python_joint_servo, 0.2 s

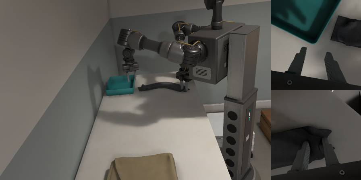R joints 92 -6 -116 126 -68 -14 131, 312 -32 15, 3 0 -100, -100 3 -3, 27. L joints 107 21 -121 85 -64 16 -59, 597 208 120, 4 -1 -100, -56 -83 -1, 40. Torso joints 708. Base. Camera -675 1388 867, 65 -62 -43, -72 -68 -11
right.servo_j([1.613, -0.108, -2.025, 2.195, -1.188, -0.252, 2.278])
right.gripper.move(0.027)
left.servo_j([1.865, 0.358, -2.119, 1.487, -1.122, 0.285, -1.037])
left.gripper.move(0.040)
torso.move(0.708)
base.move(0.000, 0.000, 0.000)

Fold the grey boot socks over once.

right.servo_j([1.607, -0.108, -2.030, 2.187, -1.187, -0.256, 2.271])
right.gripper.move(0.020)
left.servo_j([1.866, 0.358, -2.119, 1.487, -1.122, 0.286, -1.037])
base.move(0.000, 0.000, 0.001)
